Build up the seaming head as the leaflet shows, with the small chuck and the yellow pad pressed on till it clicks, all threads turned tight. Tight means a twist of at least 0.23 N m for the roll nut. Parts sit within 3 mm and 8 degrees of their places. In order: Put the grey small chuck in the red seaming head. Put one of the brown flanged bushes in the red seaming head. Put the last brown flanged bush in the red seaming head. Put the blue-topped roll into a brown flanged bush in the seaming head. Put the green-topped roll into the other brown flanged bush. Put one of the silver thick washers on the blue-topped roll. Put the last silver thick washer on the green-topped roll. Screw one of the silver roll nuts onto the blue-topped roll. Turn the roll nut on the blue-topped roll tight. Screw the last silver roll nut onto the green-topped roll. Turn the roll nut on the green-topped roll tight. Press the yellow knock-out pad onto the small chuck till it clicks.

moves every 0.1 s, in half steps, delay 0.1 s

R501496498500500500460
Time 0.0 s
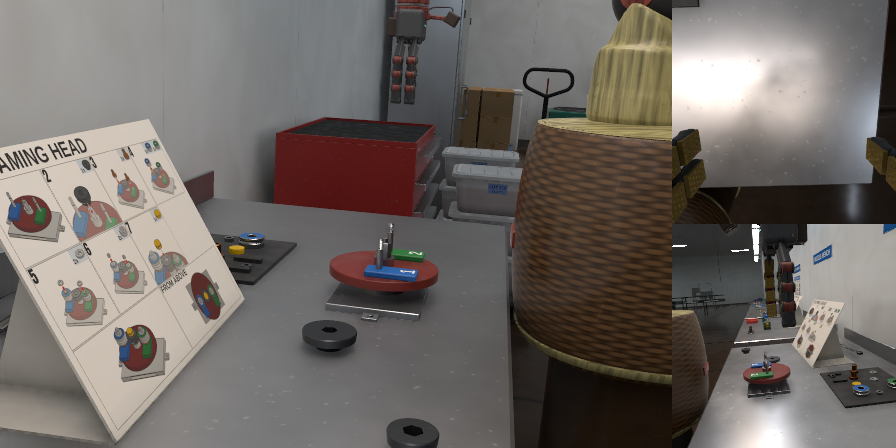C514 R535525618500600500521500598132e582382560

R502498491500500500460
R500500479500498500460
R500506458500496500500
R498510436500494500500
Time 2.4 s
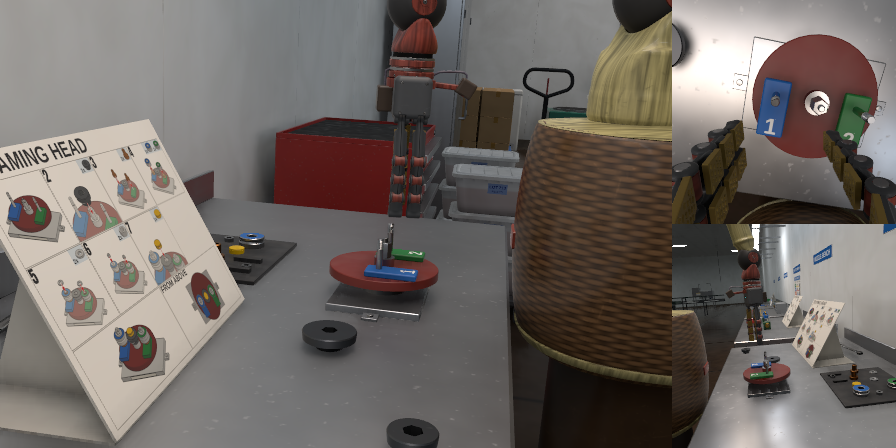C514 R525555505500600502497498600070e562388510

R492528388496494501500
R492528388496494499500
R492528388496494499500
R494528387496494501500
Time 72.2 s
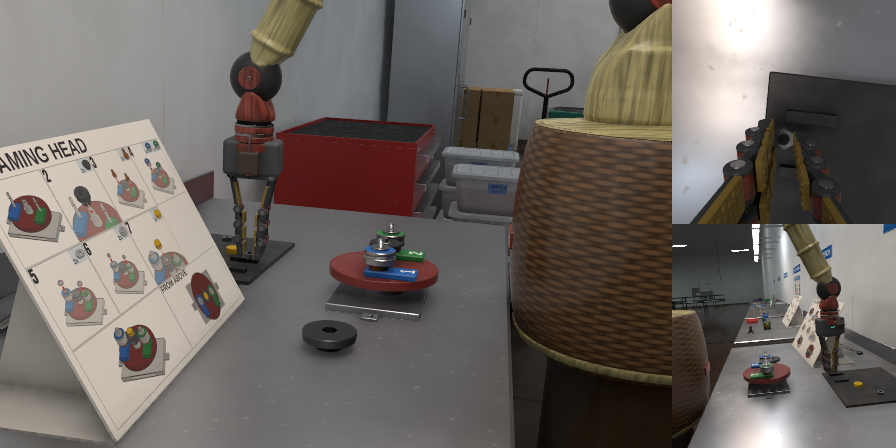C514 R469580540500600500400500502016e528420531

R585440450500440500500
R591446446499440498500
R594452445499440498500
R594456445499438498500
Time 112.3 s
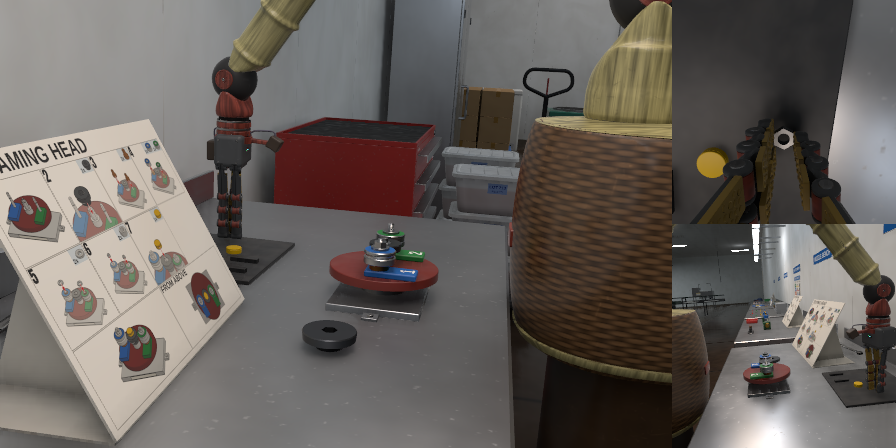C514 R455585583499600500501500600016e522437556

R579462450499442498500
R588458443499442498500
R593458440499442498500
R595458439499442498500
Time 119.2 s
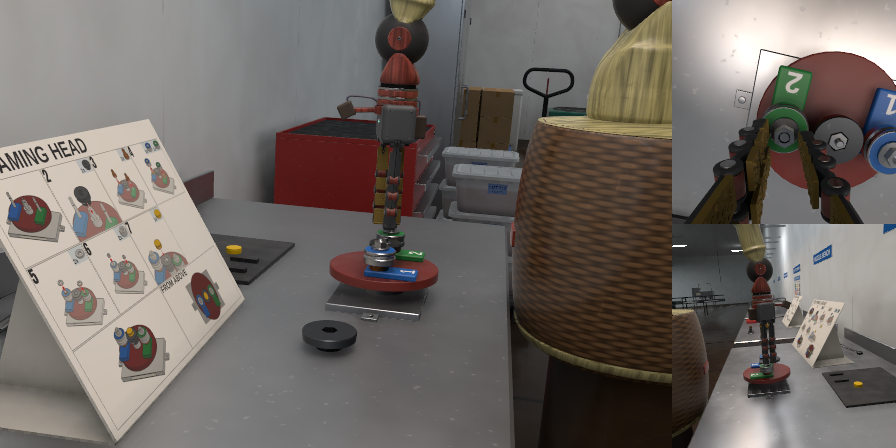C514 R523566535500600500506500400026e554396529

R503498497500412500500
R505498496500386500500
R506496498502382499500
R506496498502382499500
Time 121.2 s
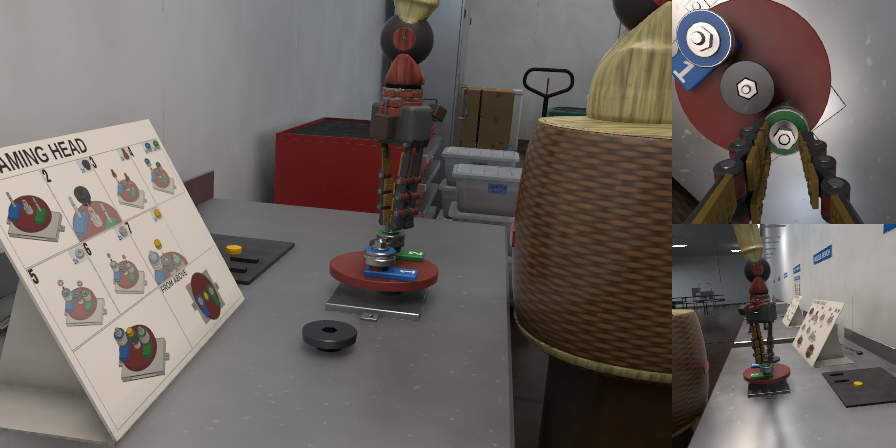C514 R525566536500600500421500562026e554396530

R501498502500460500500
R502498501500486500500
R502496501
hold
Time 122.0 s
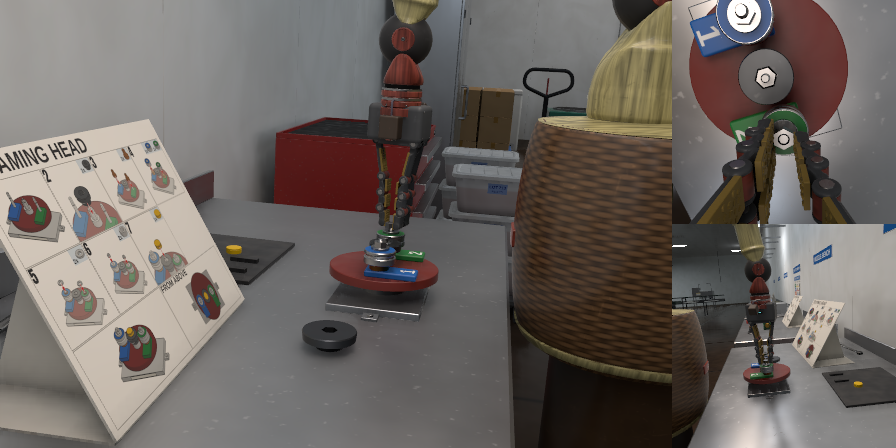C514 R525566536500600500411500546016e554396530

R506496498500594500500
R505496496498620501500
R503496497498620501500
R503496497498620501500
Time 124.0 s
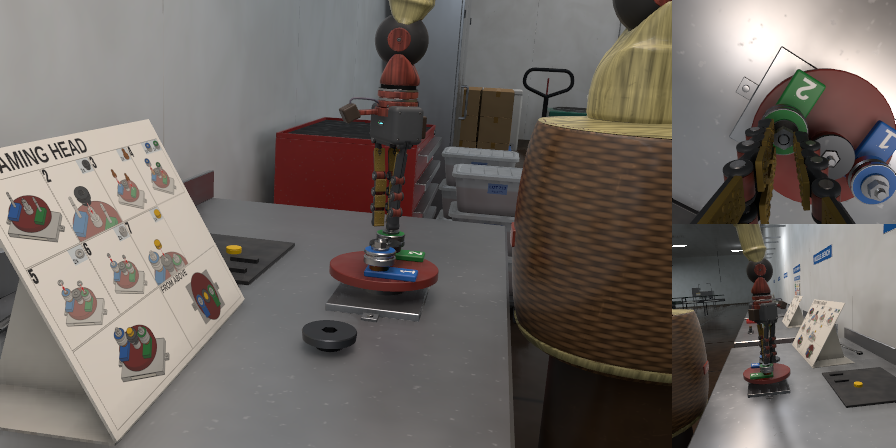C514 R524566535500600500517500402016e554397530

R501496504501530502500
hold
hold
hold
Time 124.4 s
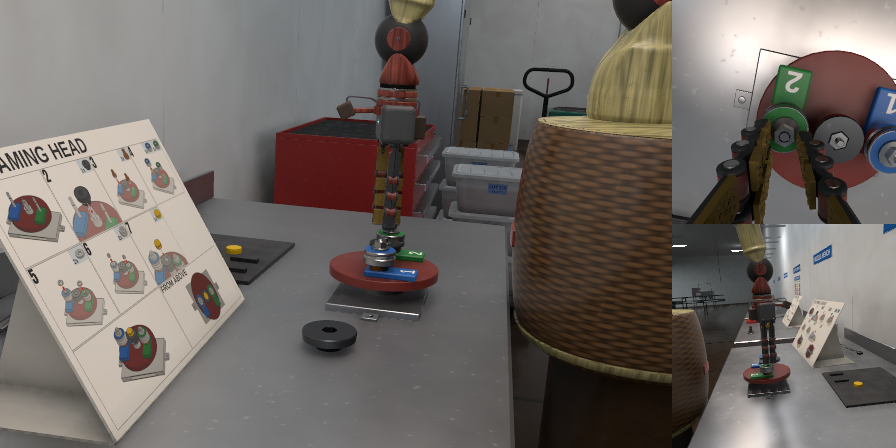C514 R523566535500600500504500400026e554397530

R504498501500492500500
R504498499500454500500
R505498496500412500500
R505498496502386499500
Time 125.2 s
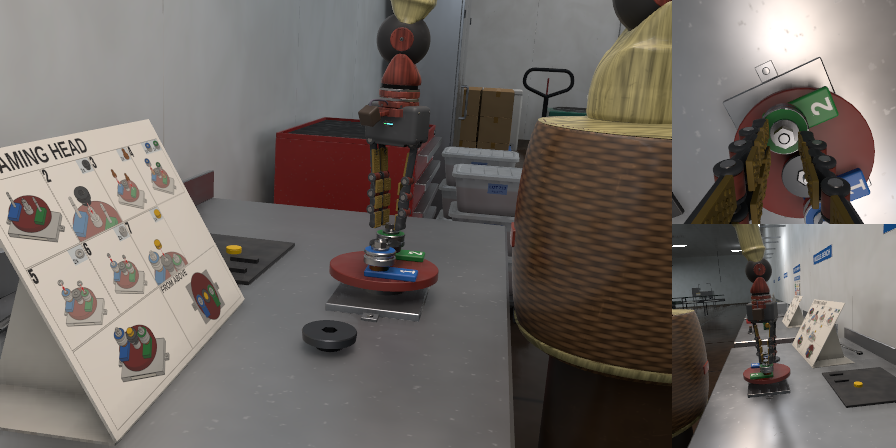C514 R524566534500600500592500461026e554396529

R506498500500382500500
R507498502500382500500
R507498502500382500500
R506496505500380500500
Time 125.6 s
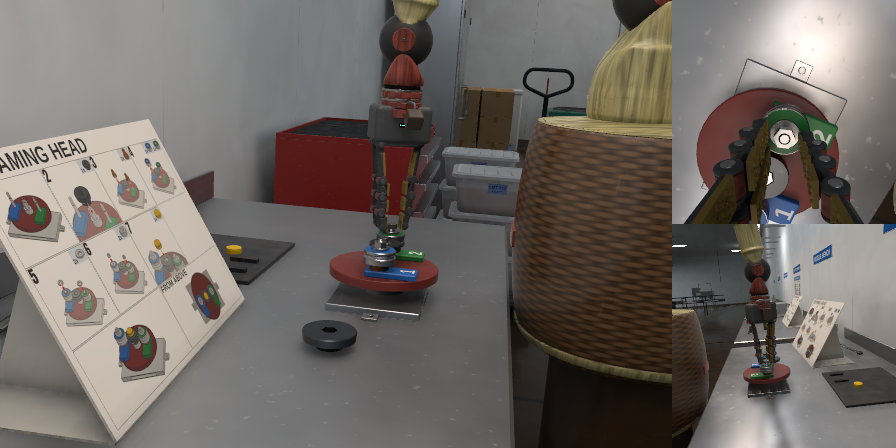C514 R525566534500600500591500541026e554396529

R506496505502380499500
R506496505502380499500
R506498505500382500500
R504498507500382500500
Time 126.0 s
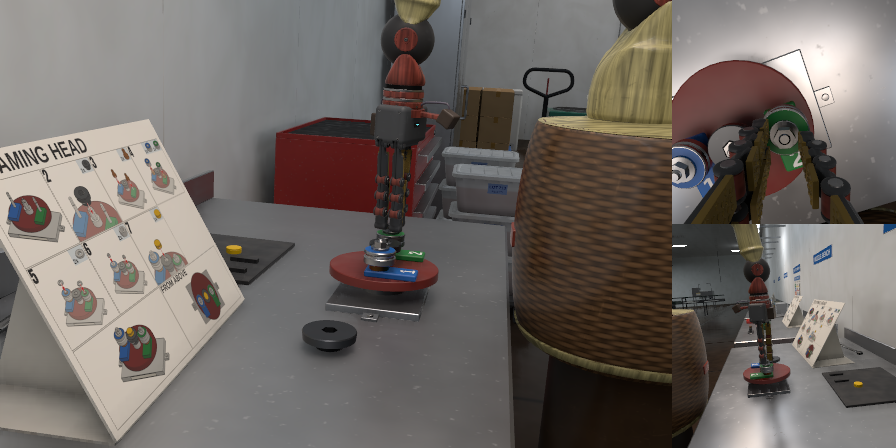C514 R526566534500600500532500595026e555396529

R502498508500382500500
R502496506502380499500
R502496506502380499500
R499498504500380500500
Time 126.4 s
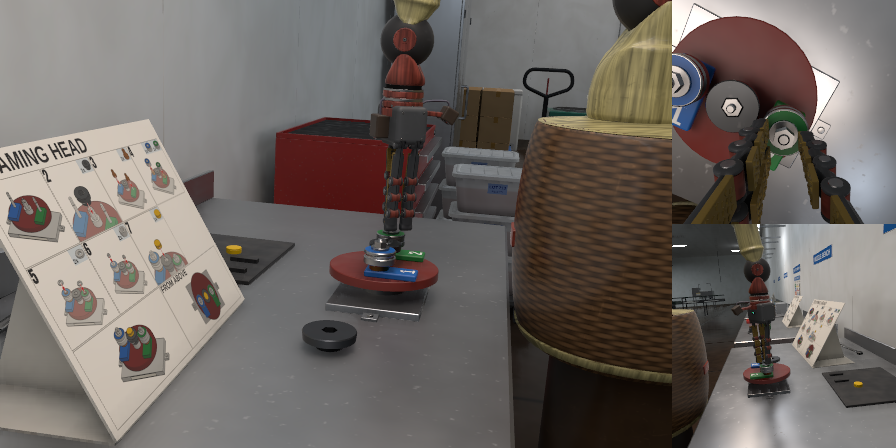C514 R526566536500600500451500587026e555396530

R499498504500388500481
R499498504500422500500
R501496504500460500500
R502496501500486500500
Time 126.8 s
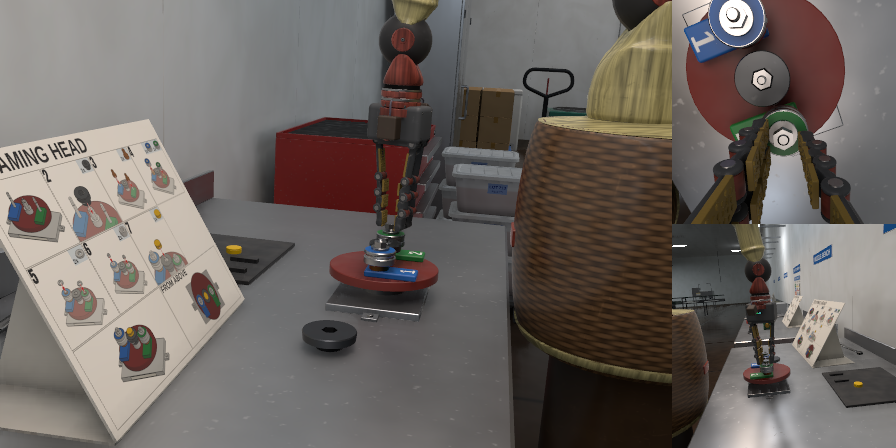C514 R525566536500600500412500548026e554396530

hold
R502498501
hold
hold
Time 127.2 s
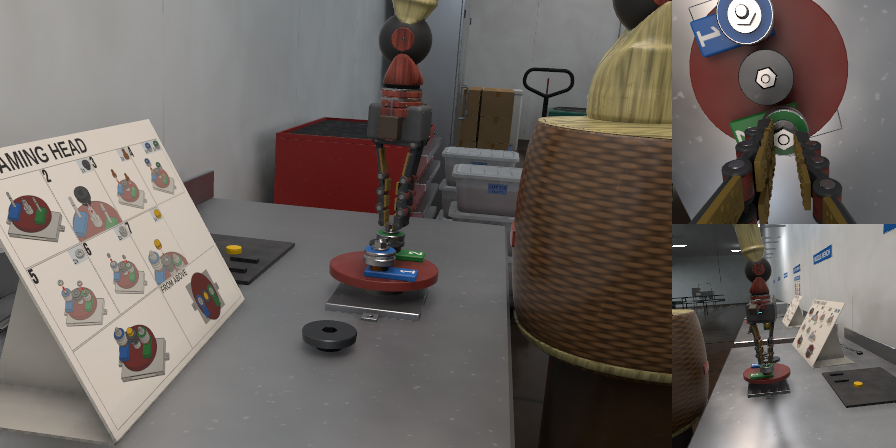C514 R525566536500600500411500546017e554396530

hold
hold
R504498501500548500500
R506498498500594500500
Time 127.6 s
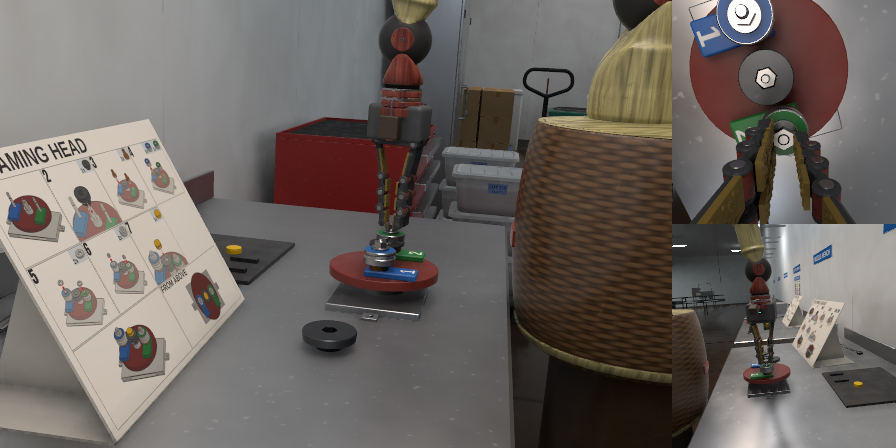C514 R525566536500600500416500555016e554396530

R506498498501618502500
R505498496501620502500
R503498497498620501500
R503498497498620501500
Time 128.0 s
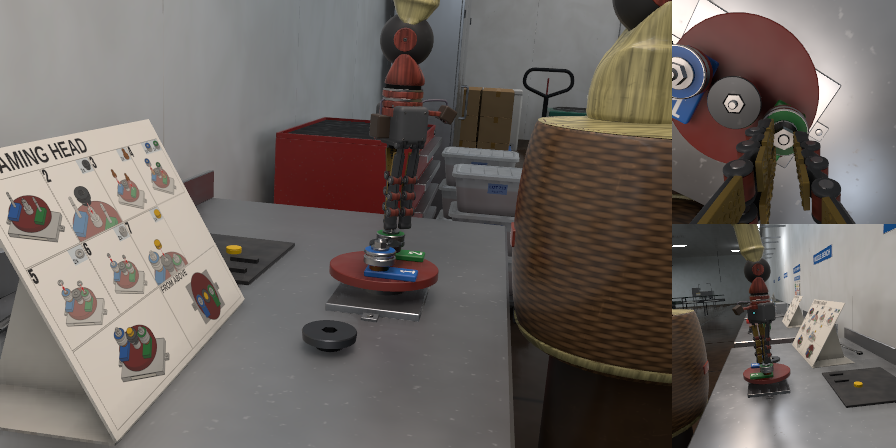C514 R526566535500600500484500599016e555396530

R501498496498620501500
R501498496498620501500
R499498496501622502500
R499498496501622502500
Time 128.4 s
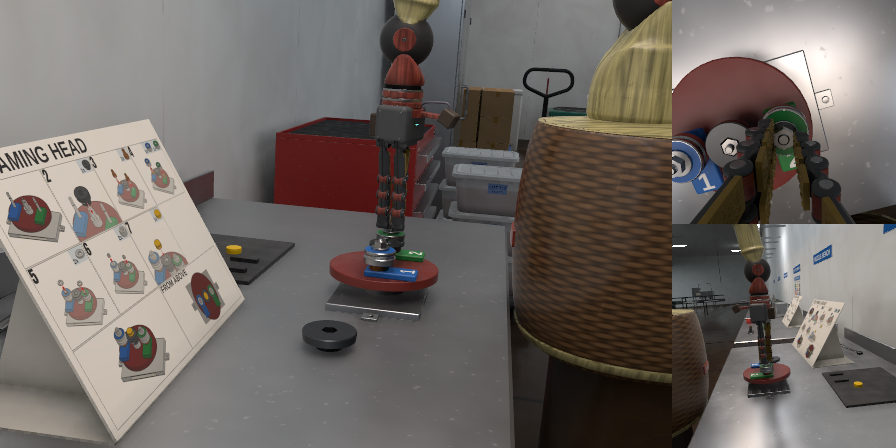C514 R525566534500600500562499578016e554396529

R498498499499620502500
R498498499498620501500
R496498499498620501500
R496498501499620502500
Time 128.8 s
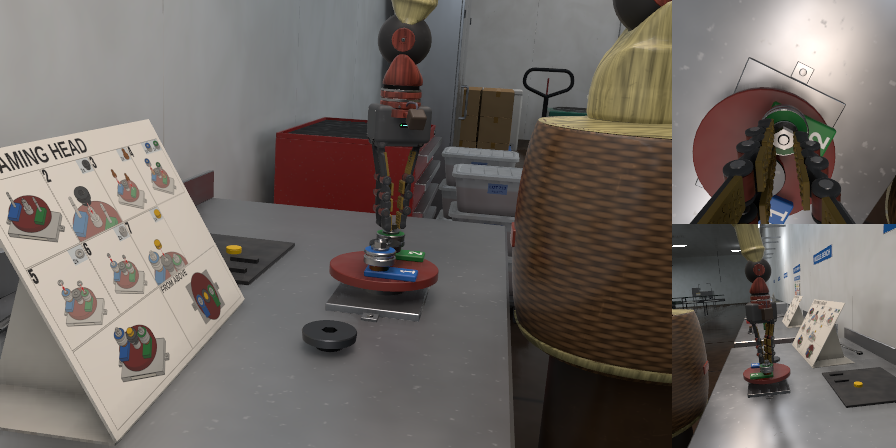C514 R525566534501600500600499506016e554396529

R496498501499622502500
R497498503501622502500
R497498503501620502500
R497498505501620502500
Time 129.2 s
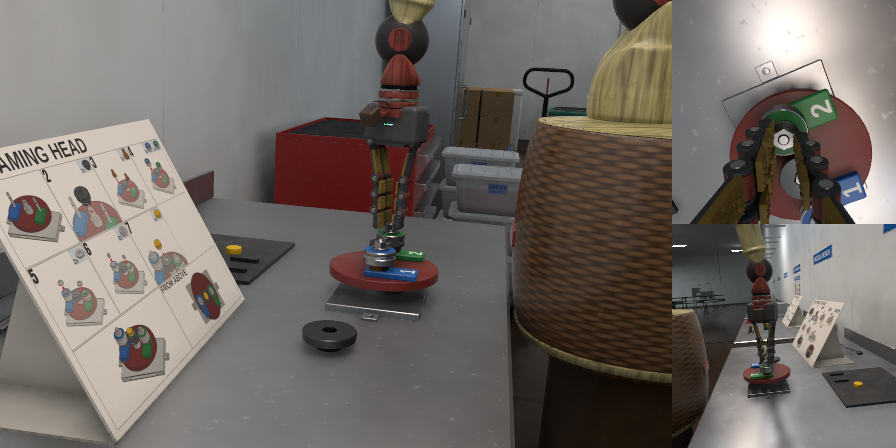C514 R524566534501600500571499430016e553397529

R499498504501620502500
R500498506501614502510
R499498504501574502500
R501498502501530502500
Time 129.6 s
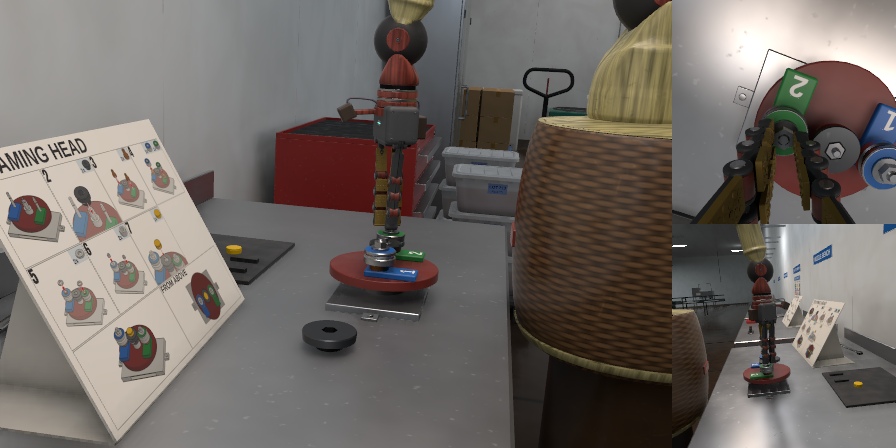C514 R524566535501600500506500400016e554397530

R501498502
hold
hold
R504496501500492500500
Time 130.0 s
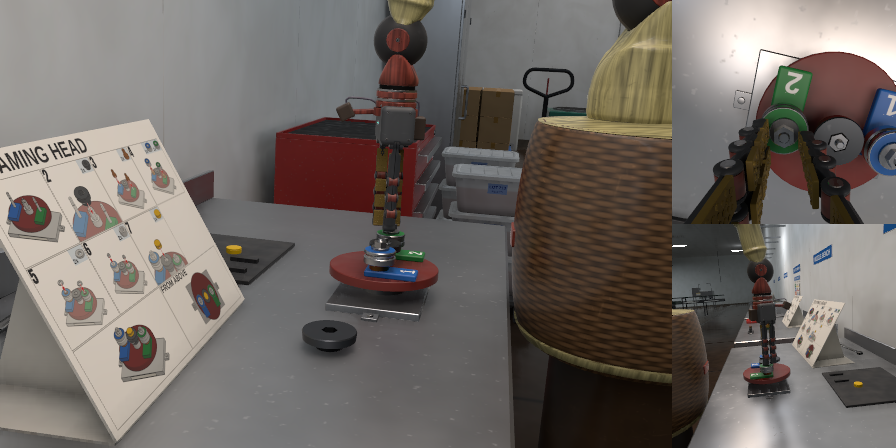C514 R523566535500600500505500400026e554397530

R504498499500454500500
R504498499500412500500
R503498497500388500500
R506496498500382500500
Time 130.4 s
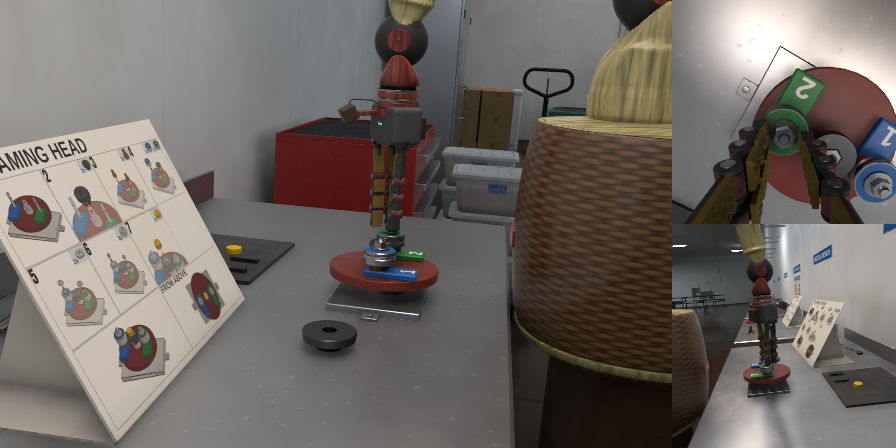C514 R523566535500600500552500414026e554397529

R508496498500380500500
R508498500500380500500
R506498500500382500500
R506498500500382500500
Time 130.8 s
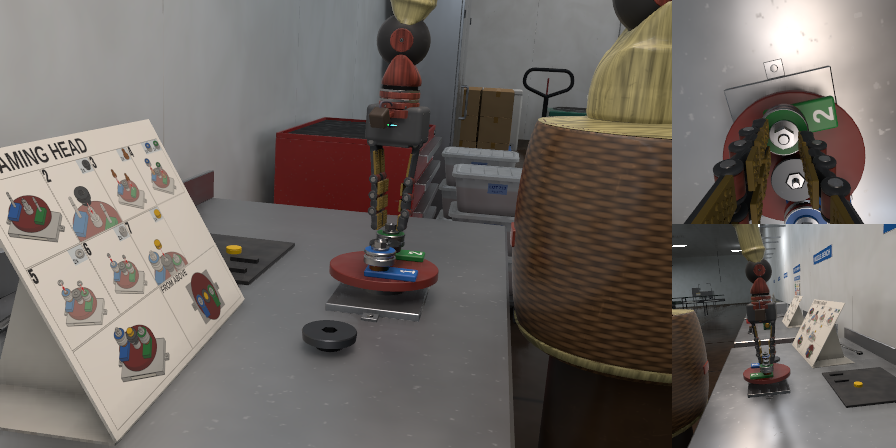C514 R524566534500600500598500480026e554397529

R504496501500382500500
R505496503500382500500
R506496505500382500500
R507498504500380500500
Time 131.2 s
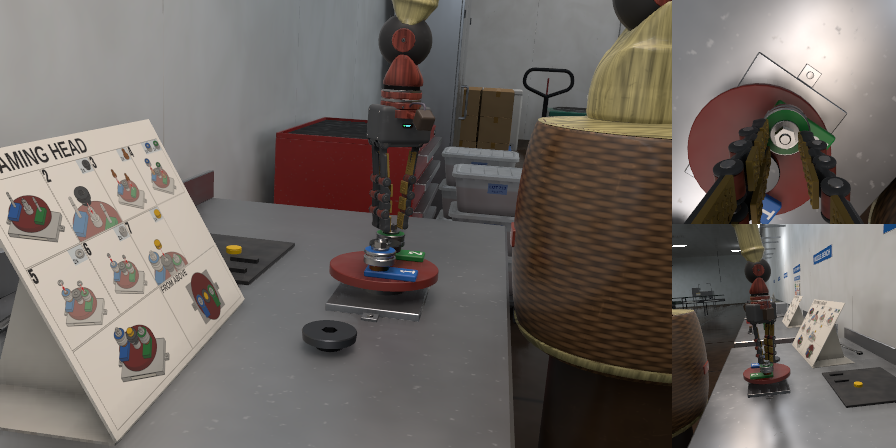C514 R525566534500600500581500558026e554396529

R506498505500380500500
R504498505500380500500
R502496508500382500500
R502496508500382500500
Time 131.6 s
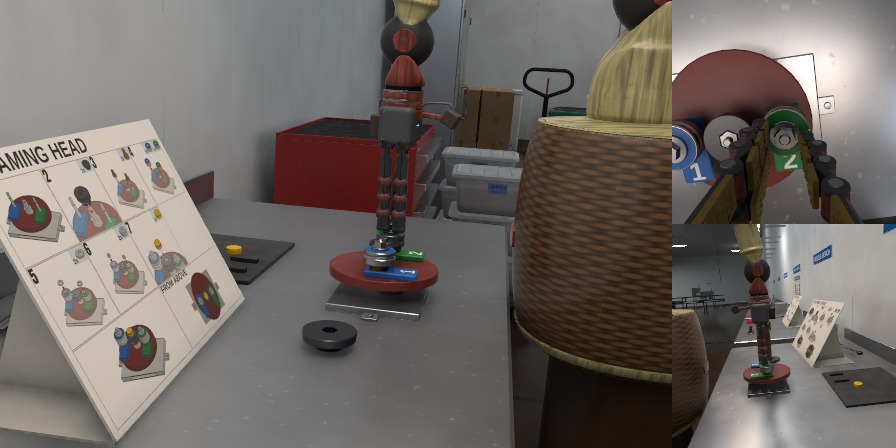C514 R526566535500600500511500599026e554396530

R502496506500382500500
R502498506500380500500
R502498506501380502500
R499498504501388502481
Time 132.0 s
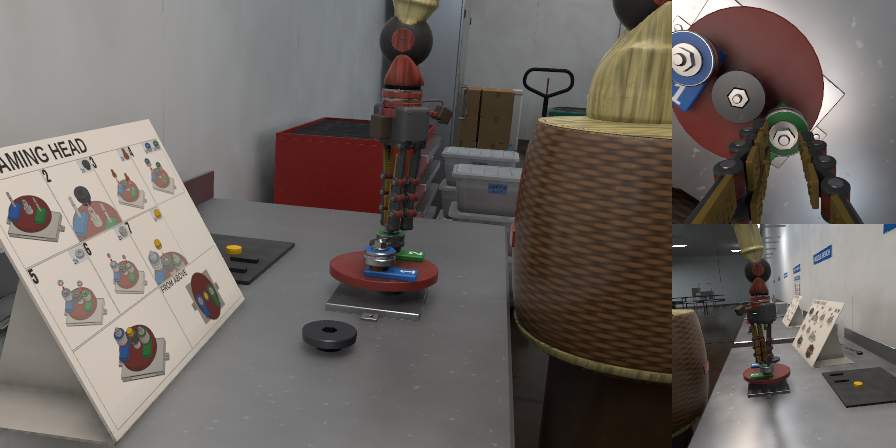C514 R525566536500600500435500576026e555397530

R501496504502422499500
R501496502502460499500
R502498501500486500500
R502498501
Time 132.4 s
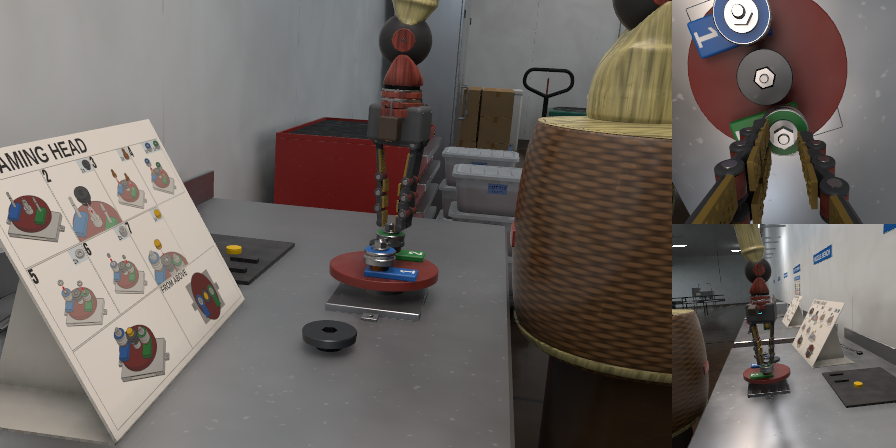C514 R525566536500600500411500546019e555397530

hold
hold
hold
hold
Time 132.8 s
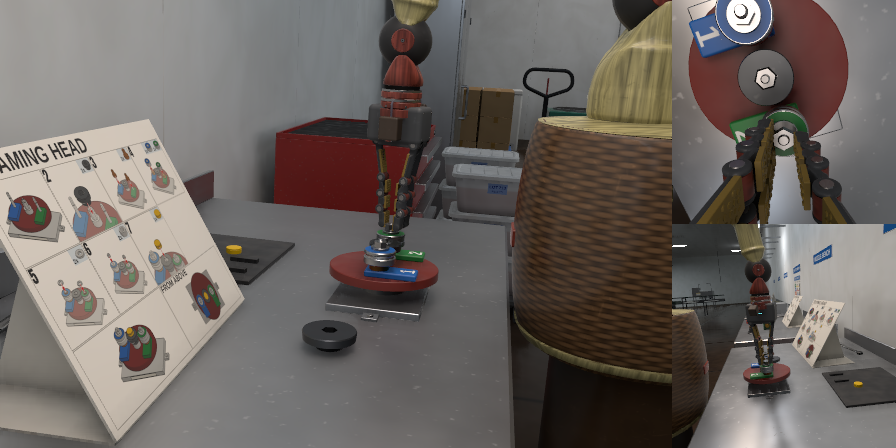C514 R525566536500600500411500546016e555397530

R504496501500546500500
R506496498500592500500
R506496498500618500500
R505496496498620501500
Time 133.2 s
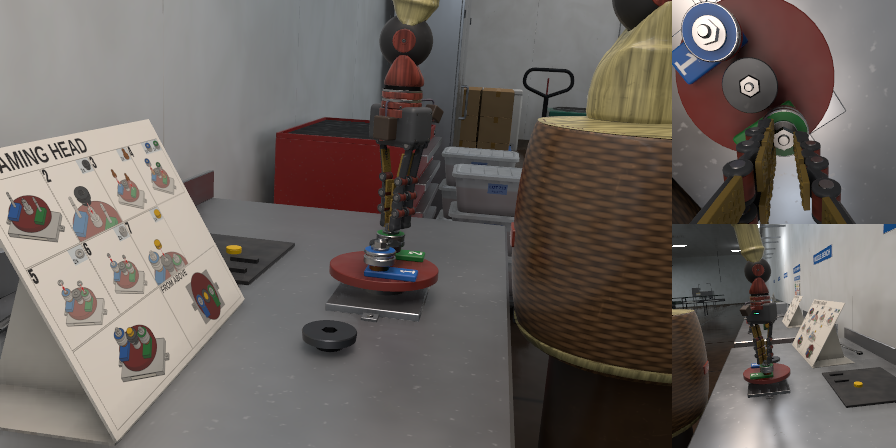C514 R526566536500600500445500583016e555397530

R503496497498622501500
R503496497498620501500
R501496496498620501500
R501496496500620500500
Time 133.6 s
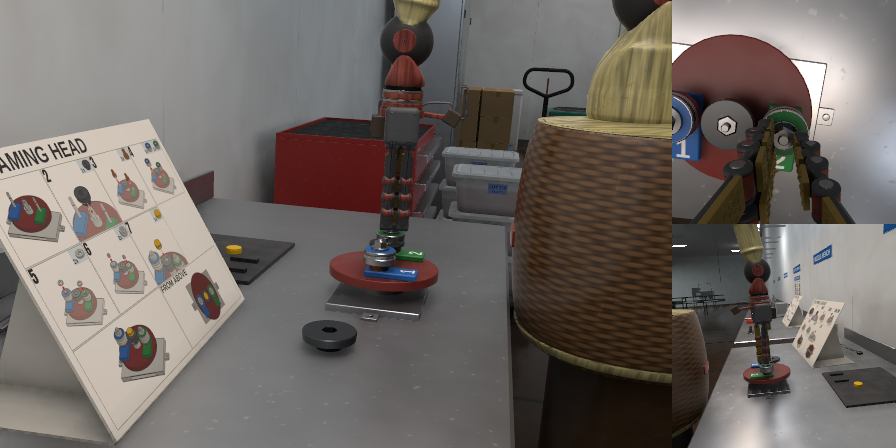C514 R526566535500600500525500597016e554397529

R499496496501622502500
R499496496499622502500
R498496499499620502500
R498496499499620502500
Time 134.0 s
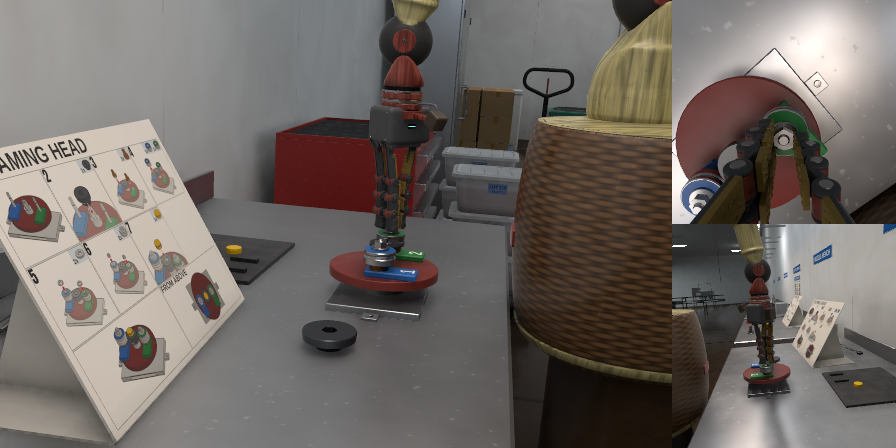C514 R525566534501600500589499546016e554397529

R498496499499620502500
R496496501499620502500
R496496501499620502500
R497496503501620502500
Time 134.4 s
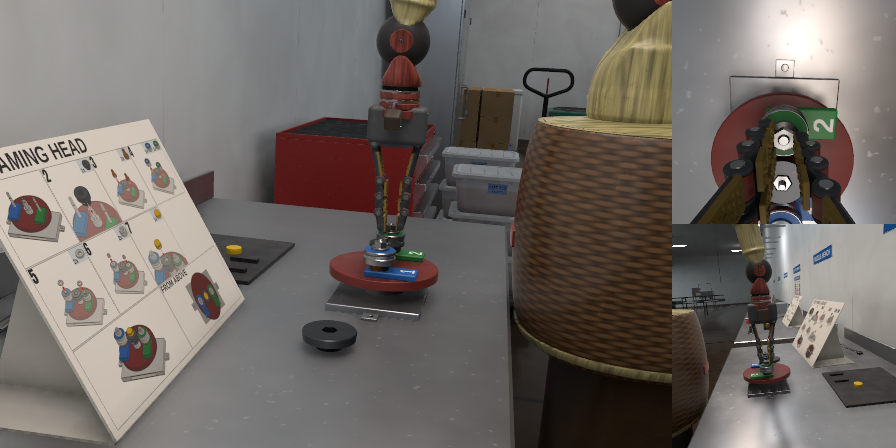C514 R524566534501600500594499465016e554397529

R497496503501620502500
R497496505501622502500
R499496504501622502500
R500496506501612502510
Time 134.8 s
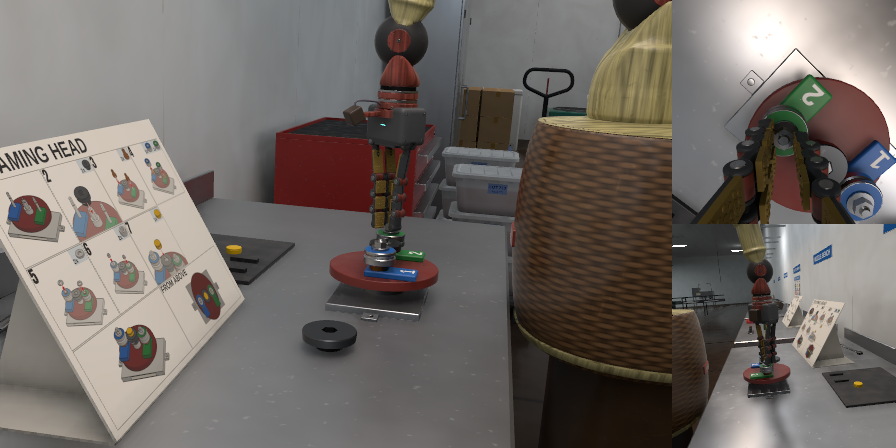C514 R524566535501600500536500407016e553397529

R499496504501574502500
hold
hold
hold
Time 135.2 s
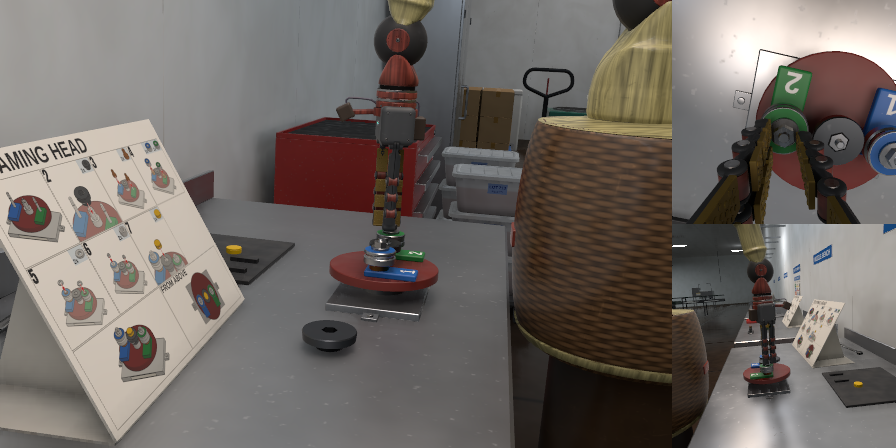C514 R523566535500600500504500400026e554397529

R504498501
R504498501500492500500
R504498499500454500500
R504498499500412500500
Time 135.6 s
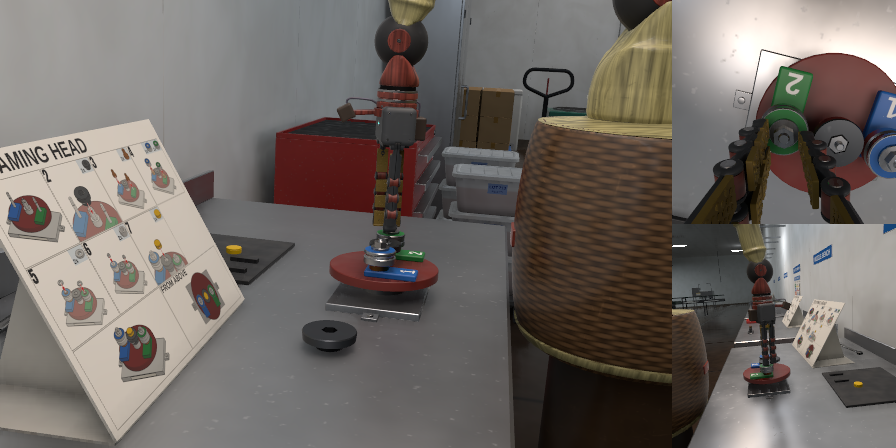C514 R523566535500600500515500401026e554397529

R504498499500386500500
R506496498500382500500
R506496498500382500500
R506496498500382500500
